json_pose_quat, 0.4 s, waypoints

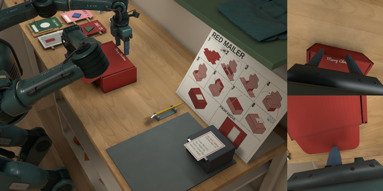R 382 -22 83, 9 17 -98, -4 -98 -18, 0. L 604 22 93, 0 0 -100, -4 -100 0, 70. Base. Camera 16 -1075 965, 39 61 -68, 84 -54 0
{"right": {"position": [0.382, -0.022, 0.083], "rotation": [0.088, -0.995, 0.025, -0.044], "gripper": 0.000}, "left": {"position": [0.604, 0.022, 0.093], "rotation": [0.001, 1.000, -0.020, -0.001], "gripper": 0.070}, "base": [0.000, 0.000, 0.000]}

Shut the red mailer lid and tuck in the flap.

{"right": {"position": [0.387, -0.023, 0.051], "rotation": [0.087, -0.995, 0.023, -0.044]}, "left": {"position": [0.604, 0.022, 0.086], "rotation": [-0.001, 1.000, -0.018, -0.003]}}
